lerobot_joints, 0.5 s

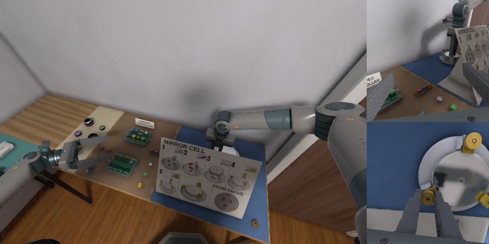R joints 75 29 -109 94 -107 65 88, 578 -148 837, 0 -1 -100, -29 -96 1, 23. L joints -9 55 -5 89 -38 61 -87, 503 379 971, 43 -89 -16, -86 -46 22, 128. Torso joints 846. Base. Camera 134 6 1569, 67 3 -74, 5 -100 0
{"right_j1.pos": 74.8, "right_j2.pos": 28.9, "right_j3.pos": -109.2, "right_j4.pos": 93.5, "right_j5.pos": -107.0, "right_j6.pos": 65.4, "right_j7.pos": 87.6, "right_grip.pos": 18, "left_j1.pos": -8.7, "left_j2.pos": 55.1, "left_j3.pos": -4.7, "left_j4.pos": 88.6, "left_j5.pos": -38.5, "left_j6.pos": 61.3, "left_j7.pos": -87.4, "left_grip.pos": 100, "t1.pos": 845.6, "forward.pos": 0.0, "left.pos": 0.0, "turn_left.pos": 0.0}

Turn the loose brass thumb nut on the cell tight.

{"right_j1.pos": 70.1, "right_j2.pos": 30.0, "right_j3.pos": -101.8, "right_j4.pos": 93.3, "right_j5.pos": -109.8, "right_j6.pos": 70.1, "right_j7.pos": 150.4, "right_grip.pos": 0, "left_j1.pos": -8.7, "left_j2.pos": 55.1, "left_j3.pos": -4.7, "left_j4.pos": 88.7, "left_j5.pos": -38.5, "left_j6.pos": 61.2, "left_j7.pos": -87.4, "left_grip.pos": 100, "t1.pos": 845.2, "forward.pos": 0.0, "left.pos": 0.0, "turn_left.pos": 0.0}
